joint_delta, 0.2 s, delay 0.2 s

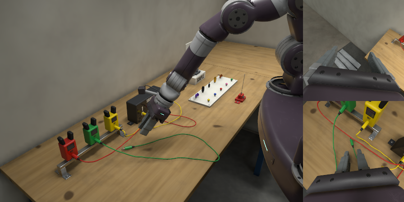R joints -2 11 85 55 -80 -13 -121, 520 -126 82, 51 23 -83, 44 -90 2, 24. L joints 73 -10 59 121 -64 -53 -170, 301 422 232, 82 21 -53, 25 -97 0, 94. Torso joints 773. Base. Camera 288 582 622, 24 -84 -49, -97 -26 -2

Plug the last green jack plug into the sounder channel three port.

R527532486499497447446500 L500496496504498502504500 T498 B500500500
